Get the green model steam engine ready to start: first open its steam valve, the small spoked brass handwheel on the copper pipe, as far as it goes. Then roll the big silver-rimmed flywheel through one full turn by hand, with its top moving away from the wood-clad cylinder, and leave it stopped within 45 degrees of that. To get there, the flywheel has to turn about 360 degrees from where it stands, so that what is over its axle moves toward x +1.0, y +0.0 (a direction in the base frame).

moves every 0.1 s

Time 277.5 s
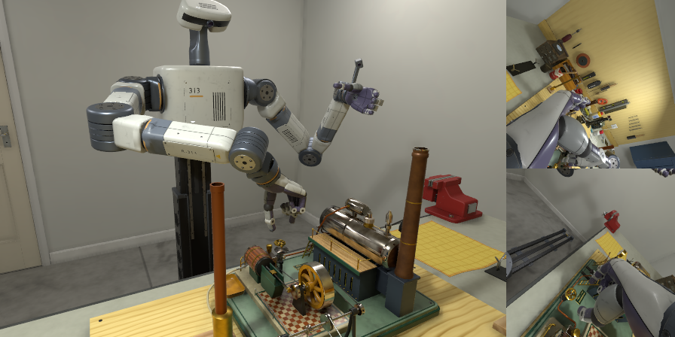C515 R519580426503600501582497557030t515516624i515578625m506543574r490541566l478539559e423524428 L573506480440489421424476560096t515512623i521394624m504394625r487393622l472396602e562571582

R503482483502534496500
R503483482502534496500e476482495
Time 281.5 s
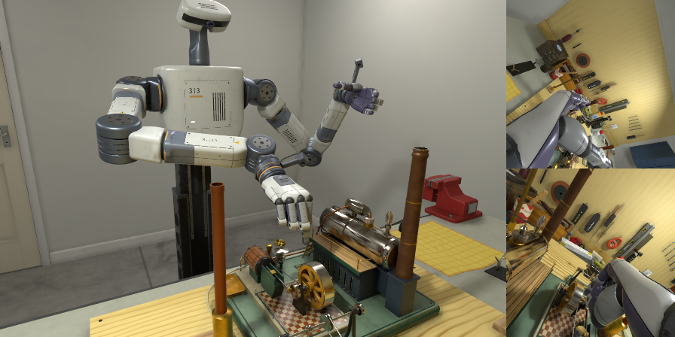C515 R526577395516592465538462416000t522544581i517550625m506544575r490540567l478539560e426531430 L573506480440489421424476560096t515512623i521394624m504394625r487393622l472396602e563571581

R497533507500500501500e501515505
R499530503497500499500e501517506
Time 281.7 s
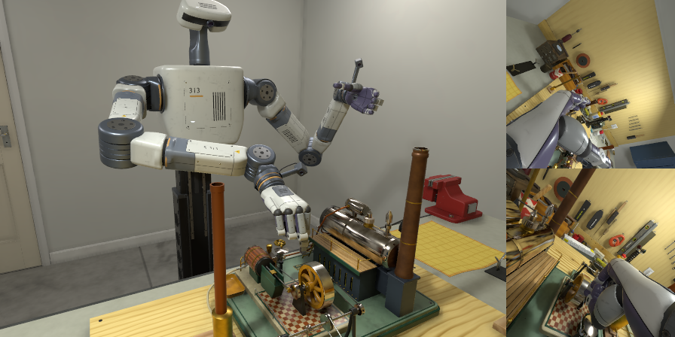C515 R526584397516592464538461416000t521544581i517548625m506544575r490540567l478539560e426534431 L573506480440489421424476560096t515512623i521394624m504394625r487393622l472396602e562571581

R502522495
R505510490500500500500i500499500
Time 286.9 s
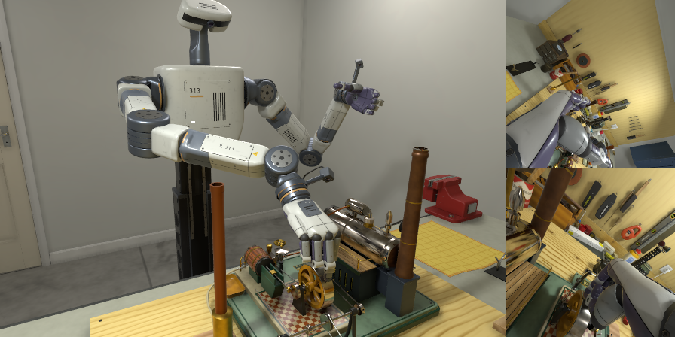C515 R535585379508598481541480411000t521544581i516553626m506544574r490540567l478539560e441529435 L574506480440489421424476560096t515512623i521394624m504394625r487393622l472396602e562571582

R504500489i500501500
R504492490i500499500
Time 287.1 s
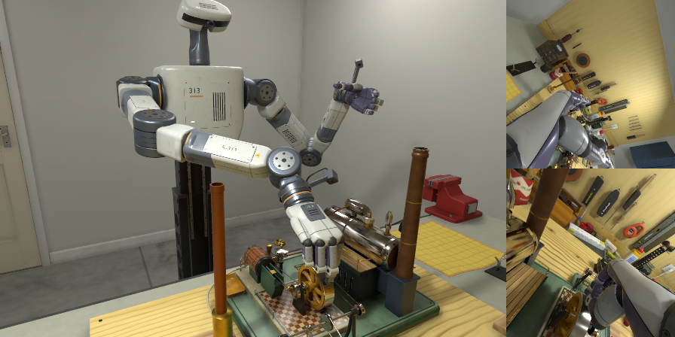C515 R535585377507598483541481411000t521544581i517551625m506544574r490540567l478539560e444529436 L573506480440489421424476560096t515512623i521394624m504394625r487393622l472396602e563571581

R504491494i500498500
R502496497i500498499
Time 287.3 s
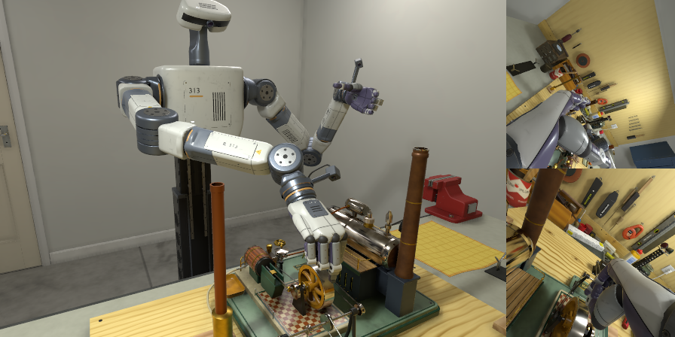C515 R536583376507598483541481411000t521544581i517550625m506544574r490540567l478539560e445528437 L573506480440489421424476560096t515512623i521394624m504394625r487393622l472396602e563571581

Ri500497499
Ri500499500
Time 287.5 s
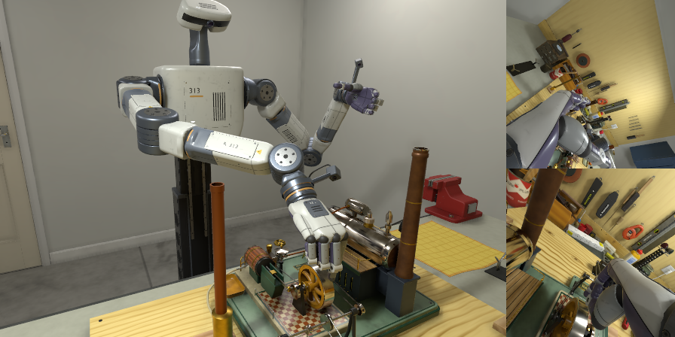C515 R536583376507598483541481411000t521544581i517546624m506544574r490540567l478539560e446527437 L573506480440489421424476560096t515512623i521394624m504394625r487393622l472396602e563571581

hold
R499493502498499499500
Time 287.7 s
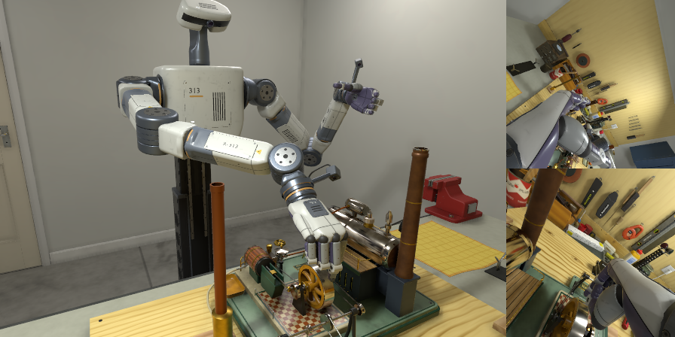C515 R536583376507598483541481411000t521544581i517547624m506544574r490540567l478539560e446527437 L573506480440489421424476560096t515512623i521394624m504394625r487393622l472396602e563571581

R498479505496497497500
R494464509493495496500
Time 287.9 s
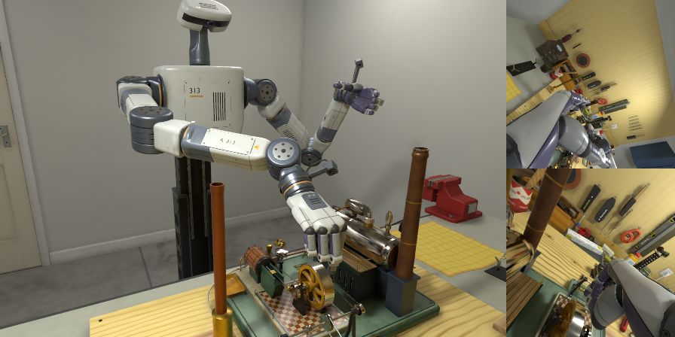C515 R536578377510597479543477413000t521544581i517548624m506544574r490540567l478539560e443526435 L573506480440489421424476560096t515512623i521394624m504394625r487393622l472396602e563571581

R491455513492493495500
R485454520492493494500e458483483
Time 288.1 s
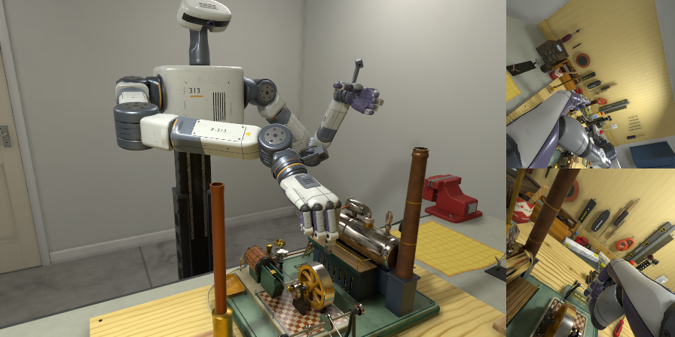C515 R534569380515595474546470416000t521544581i517548624m506544574r490540567l478539560e436524432 L573506480440489421424476560096t515512623i521394624m504394625r487393622l472396602e563571581

R479460527492493494500e454485485
R474467534493494495500e454488488
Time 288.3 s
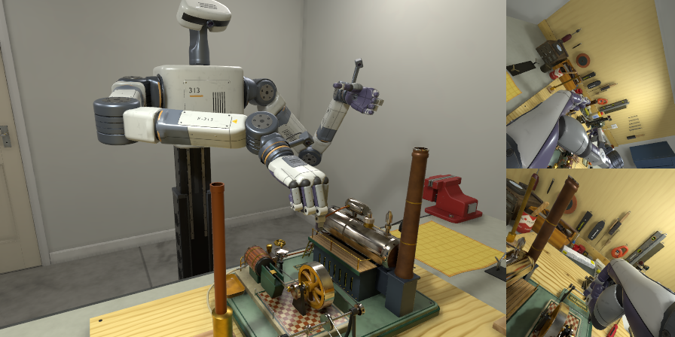C515 R530561385520593469548463420000t521544581i517548624m506544574r490540567l478539560e427520429 L573506480440489421424476560096t515512623i521394624m504394625r487393622l472396602e562571582

R471471536493494496500e456490491
R471472537494494496500
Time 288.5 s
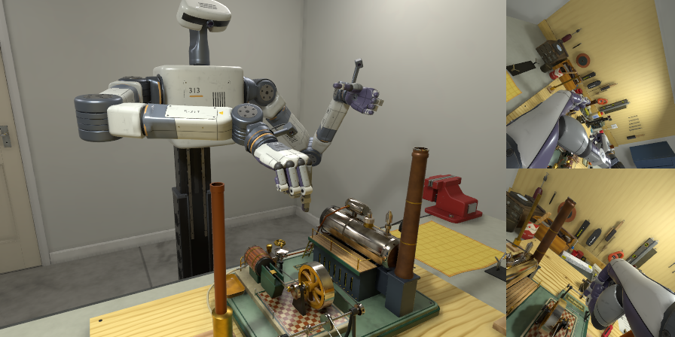C515 R524555393524591465550458424000t521544581i517548624m506544574r490540567l478539560e418518427 L573506480440489421424476560096t515512623i521394624m504394625r487393622l472396602e562571582

R470473537494494496500
R471472537494494496500
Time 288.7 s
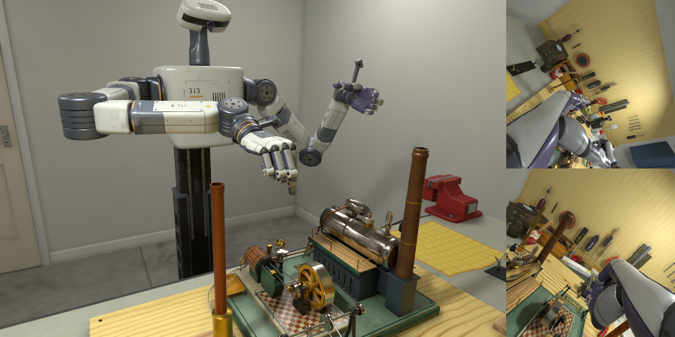C515 R518549400529588463552453428000t521544581i517548624m506544574r490540567l478539560e410517426 L573506480440489421424476560096t515512623i521394624m504394625r487393622l472396602e563571581

R470472536493494496500e464492500
R473474534494494496500e468491501
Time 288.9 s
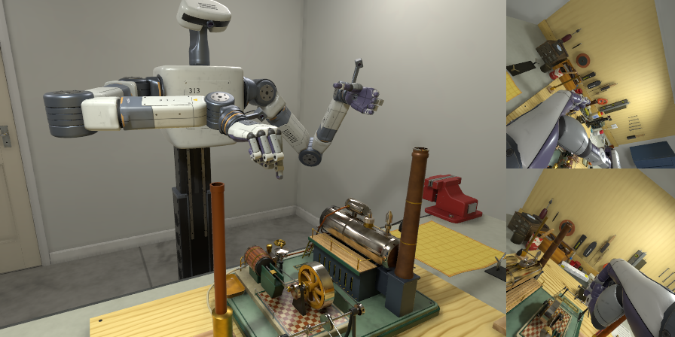C515 R512543407533585459553448433000t521544581i517548624m506544574r490540567l478539560e403516426 L573506480440489421424476560096t515512623i521394624m504394625r487393622l472396602e563571581

R476478529495495496500e473492502
R482484522496496497500
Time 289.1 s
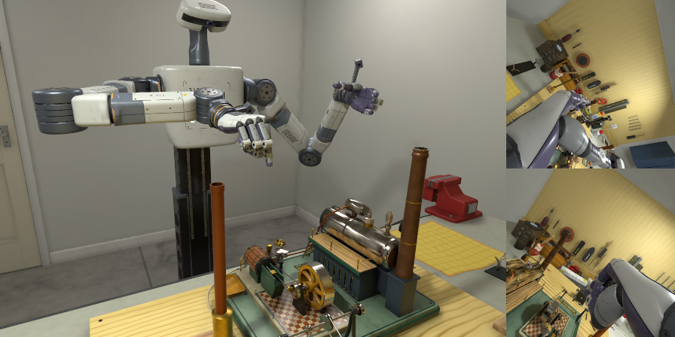C515 R508539413537583458553444437000t521544581i517548624m506544574r490540567l478539560e397515426 L573506480440489421424476560096t515512623i521394624m504394625r487393622l472396602e562571581

R488488516497497499500
R493493510
